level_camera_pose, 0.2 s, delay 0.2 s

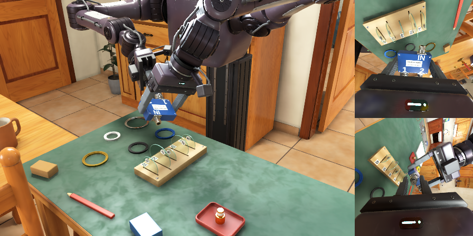R -62 323 764, 36 42 -83, 8 -90 -43, 31. L -57 336 706, -47 85 23, -80 -31 -51, 80. Camera 486, -1 46 89, 100 3 0
R484581441536542417508410457031 L486584427453585523420469449080

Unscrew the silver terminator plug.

R485580441537542417429456446031 L486583426453585523420469449070
